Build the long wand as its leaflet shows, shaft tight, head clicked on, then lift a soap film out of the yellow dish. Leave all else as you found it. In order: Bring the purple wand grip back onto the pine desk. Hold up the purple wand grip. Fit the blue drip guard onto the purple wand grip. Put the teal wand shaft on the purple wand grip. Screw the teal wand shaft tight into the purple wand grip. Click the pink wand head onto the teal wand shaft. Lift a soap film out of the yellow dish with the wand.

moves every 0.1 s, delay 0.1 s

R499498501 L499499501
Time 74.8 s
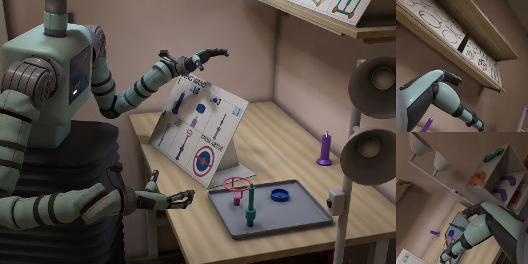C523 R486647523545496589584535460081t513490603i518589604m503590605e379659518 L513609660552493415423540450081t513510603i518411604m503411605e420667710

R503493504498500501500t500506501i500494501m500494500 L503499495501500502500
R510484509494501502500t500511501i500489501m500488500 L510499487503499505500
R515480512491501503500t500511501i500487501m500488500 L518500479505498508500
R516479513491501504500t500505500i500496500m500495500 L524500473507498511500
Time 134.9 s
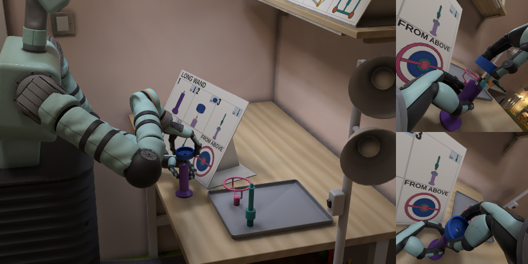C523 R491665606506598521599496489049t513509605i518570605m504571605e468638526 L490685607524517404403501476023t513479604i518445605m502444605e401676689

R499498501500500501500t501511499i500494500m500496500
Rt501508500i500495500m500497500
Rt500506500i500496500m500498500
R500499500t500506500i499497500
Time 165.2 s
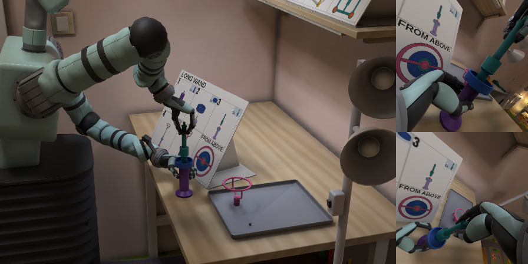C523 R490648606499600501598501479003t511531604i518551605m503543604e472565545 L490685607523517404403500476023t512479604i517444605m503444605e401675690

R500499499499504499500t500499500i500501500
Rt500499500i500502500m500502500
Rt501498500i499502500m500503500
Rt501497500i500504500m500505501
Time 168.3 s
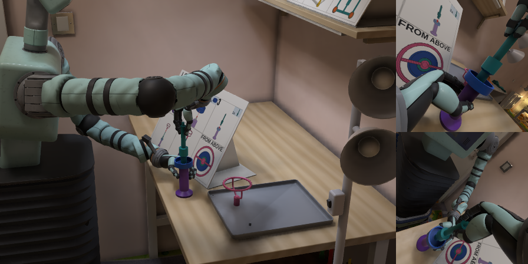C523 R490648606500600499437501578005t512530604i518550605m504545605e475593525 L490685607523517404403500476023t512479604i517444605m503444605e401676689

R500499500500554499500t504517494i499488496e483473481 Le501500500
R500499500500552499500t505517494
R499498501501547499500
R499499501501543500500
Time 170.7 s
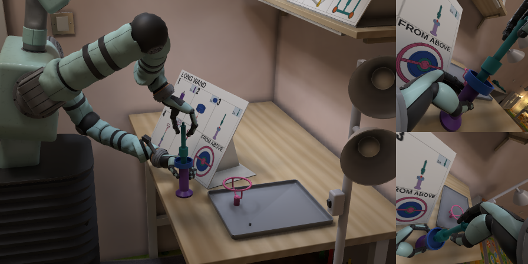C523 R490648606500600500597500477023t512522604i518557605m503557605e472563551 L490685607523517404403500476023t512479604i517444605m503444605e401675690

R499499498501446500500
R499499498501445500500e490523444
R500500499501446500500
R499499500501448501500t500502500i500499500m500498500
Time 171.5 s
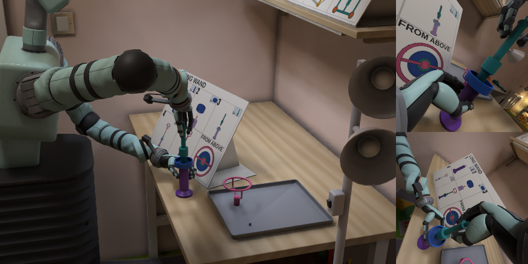C523 R490648606500600498528502596015t513526604i518554605m503553605e467577518 L490685607524517404403500476023t512479604i517444605m503444605e401675690

R500499500501448501500t500504500m500495500
R499499500502446502500t500504500i500496500m500495500
R498499501501445502500t500504500i500501500m500495500
R499499501500445501500t500499500m500495500
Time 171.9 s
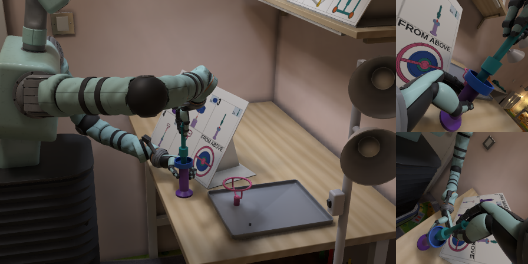C523 R490648605500600500451500587008t513529605i518553606m503547605e473591521 L490685607524517404403500476023t512479604i517444605m503444605e401675690

R499499501500459500500t500505498i500496498m500500499e514507532
R499499501500501500500t501511496i500491498m501498498
R498499500499538500500t501516494i499488497m501498498
R498498498500552500500m500497498e483487467
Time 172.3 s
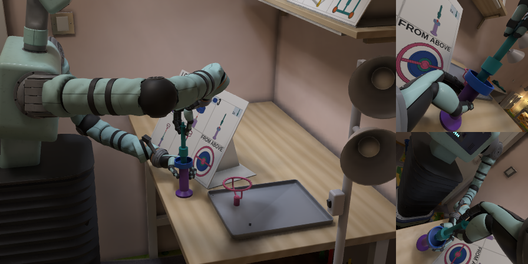C523 R491648606500600499430500572005t512530604i518552605m503545604e477595529 L490685607523517404403500476023t512479604i517445605m503444605e401676689

R499499499500554500500t503516494i499490496m500496498
R500499500500553499500t505516494
R500499500500552499500t505516494i500489496
R499498501501548500500i499489496e491472500
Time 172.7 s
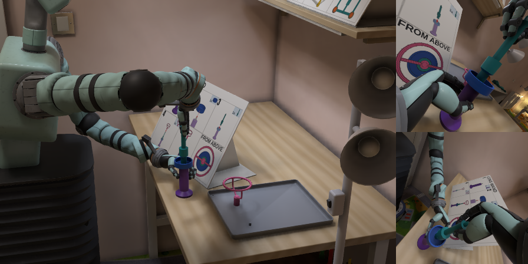C523 R491648605500600498504502600004t511531604i518551605m503544604e470587517 L490685607523517404403500476023t512479604i517444605m503444605e401675690

R498498501501544500500
R498499501500546500500
R500498501500550499500
R500498502500552498500
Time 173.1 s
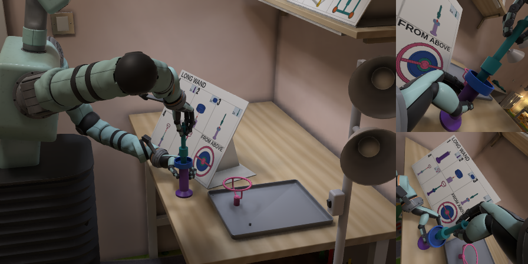C523 R490648605498600499569502572003t512531604i518551605m503543604e468578519 L490685607523517404403500476023t512479604i517444605m503444605e401675690

R500498502500553498500
R500498501500554499500e511478555
R500498501499554499500t505516494i499488496m500499500e504470565
R500498501498542499500t503508497i500494498
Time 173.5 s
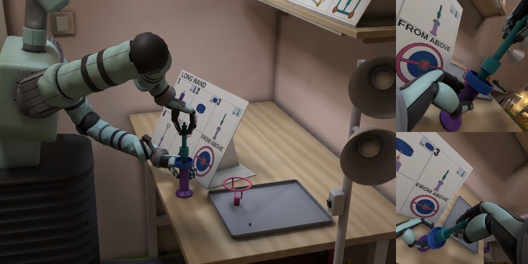C523 R490648606499600502600501500003t512531604i518551605m503543604e473571536 L490685607524517404403500476023t512479604i517444605m503444605e401675690

R500498500498520499500t500501500i501500500m500500499
Rt500499500i500501500m500501500
Rt500499500i499502500m500502500
Rt500499499i499503500m500503500
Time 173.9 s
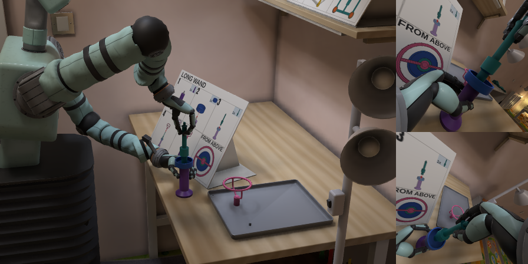C523 R490648606501600500596500472007t511528604i518552605m503544604e473565549 L490685607523517404403500476023t512479604i517444605m503444605e401675690

R499499501t501499499i500503500m500504500
Rt501495500i500505500m500510501
Rt502495500i500503500m500509501
Rt502495500i500501500m500507501
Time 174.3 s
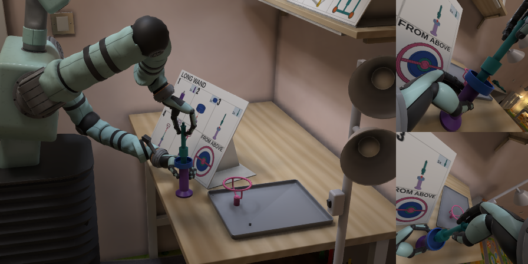C523 R490648606500600500596499472017t511524604i518556605m503551604e473565550 L490685607523517404403500476023t512479604i517444605m503444605e401675690

Rt501498500
hold
Rm500501500
Rt500501500
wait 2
R499499500500477501500
R499499500500454501500
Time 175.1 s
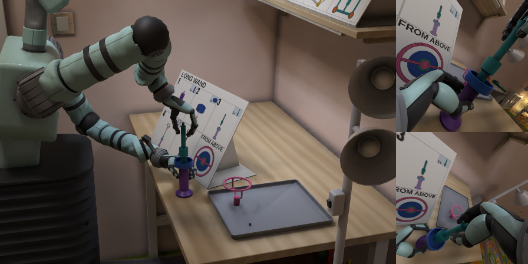C523 R490648606500600500596500472022t513522604i518557605m503556605e473565550 L490685607524517404403500476023t512479604i517444605m503444605e401675690

R500499497501447500500e495526440
R500499498501446500500
R499499499501447500500
R499499500501448500500t500501500i500499500m500499500
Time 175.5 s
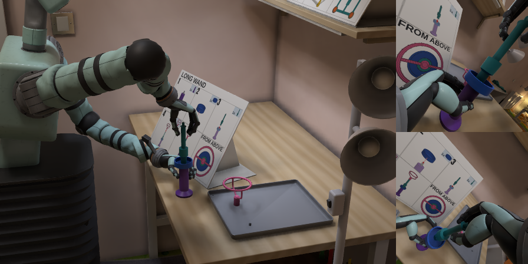C523 R490648606499600499589501545022t513522604i518557605m503556605e471575527 L490685607524517404403500476023t512479604i517444605m503444605e401675690

R500499500501451500500t500504500i500496500m500496500
R501498500501455500500
R502498501501456500500t500504500i500496500m500496500e504523493
R501499501501452501500t500503500i500496500m500496500
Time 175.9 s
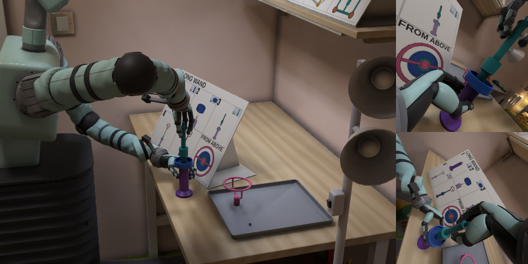C523 R490648606500600498535501594016t513525604i518554605m503553605e467578518 L490685607524517404403500476023t512479604i517444605m503444605e401675690

R499499500501447502500t500503500i500495500m500496500
R499498501501445501500t500503500i500501500m500496500
R499498501501445501500t500503500i500501499m500496500
R499498501501446501500t500499500m500496500
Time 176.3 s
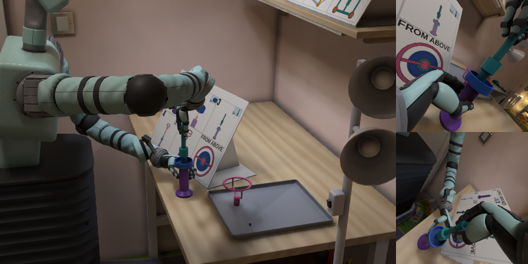C523 R490648606501600499458501591010t513528604i518552606m503549605e473591521 L490685607524517404403500476023t512479604i517444605m503444605e401675690

R499499501501463501500t500499500i500499500m500499500
R499499501500505500500t500506498i500495499
R499499499499540500500t501513496i499491498m501498498e488491473 Li498530485m500517493
R499498498499553500500t502517494i499489496m501496497
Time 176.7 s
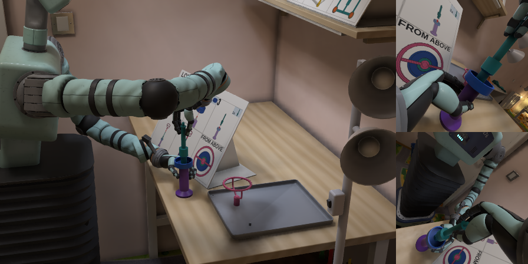C523 R491648606500600500425500566008t513528604i518552605m503547605e477596529 L490685607523517404403500476023t512479604i517444605m503444605e401675689

R499498499500554500500
R500499500500553499500i499489496m500495498 Li496529486m502516493
R499498501500551499500
R498498501501548500500
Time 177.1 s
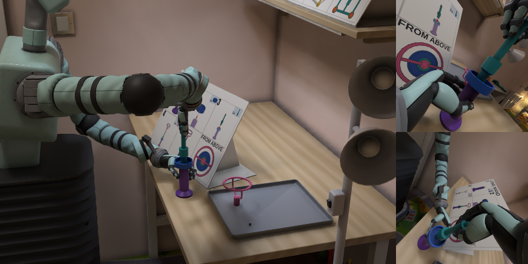C523 R491649606500600498496502600005t511531604i518551605m504546604e470587517 L490685607523517404403500476023t513479604i520444605m502444605e401675690

R498498501501545500500e497481504
R499499500501546499500
R500498501500549499500t505515494m500497499
R500498502500552499500
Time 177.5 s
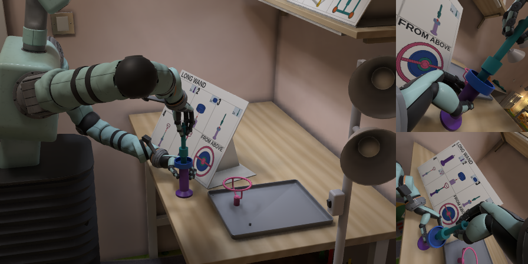C523 R490649605499600499563501578005t511531604i517551605m503545604e468579518 L490685607523517404403500476023t513479604i520444605m504443605e401675690

R500498502500554499500
R500498501499554499500e512478556
R500498501498554499500m500498499e504468566
R499498501498540499500t502507498i500495499m500499500
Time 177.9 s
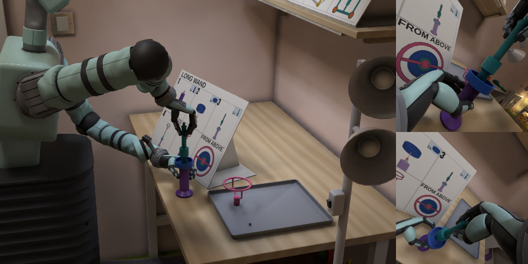C523 R490648606499600501600501508005t512530604i517551605m503545604e474573536 L490685607523517404403500476023t513479604i520444605m504443605e401675690

R499497500499518499500t500499500i500501500m500501500
Li496530485m500518492
R500498498499501500500t500499500i500502500m500502500
Rt501499500i500503500m500503500
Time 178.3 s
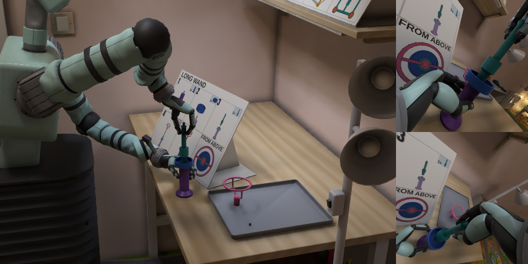C523 R490648606500600501596500472008t511528604i518551605m503546605e473566548 L490685607523517404403500476023t513479604i520444605m503443605e401675690

Rt501498500i500504500m500504500
Rt501495500i500505500m500508500 L499502500
Rt502495499i500502500m500508500
Rt501497500
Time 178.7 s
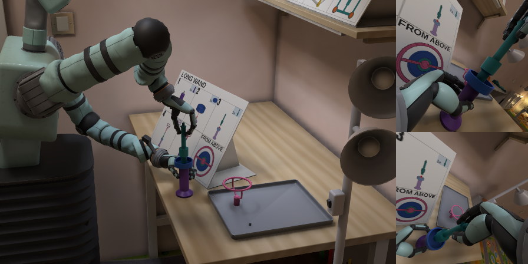C523 R490648606500600500596500472016t512525604i518555605m503551605e473566549 L490685607524517404403500476023t513479604i519444605m502444605e401675689

hold
Rm500501501
hold
Ri500501500
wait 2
R499499500500485500500
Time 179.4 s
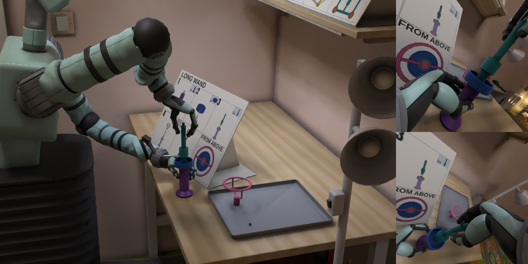C523 R490648606500600500596500472022t513522604i518557605m503557605e473566549 L490685607524517404403500476023t513479604i519444605m502444605e401675689

R499500500500463500500
R500499499501450500500
R500499499501446500500e491525443
R500499499501446500500
